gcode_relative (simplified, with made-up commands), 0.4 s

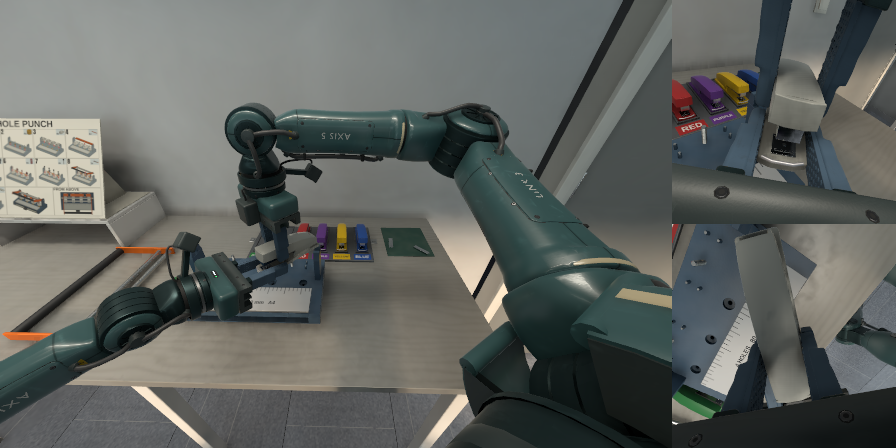R 442 -106 1075, -1 0 -100, -97 -25 1, 30. L 440 -98 1043, 25 -95 -19, -97 -25 0, 34. Base. Camera 107 -44 1345, 72 -41 -55, -49 -87 0

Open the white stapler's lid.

T1 G91 G1 X2.1 Y-7.8 Z19.1 A0.1 B-0.2 C0.1 S25.8
T2 G91 G1 X0.0 Y0.0 Z0.0 A0.0 B0.0 C0.0 S19.6
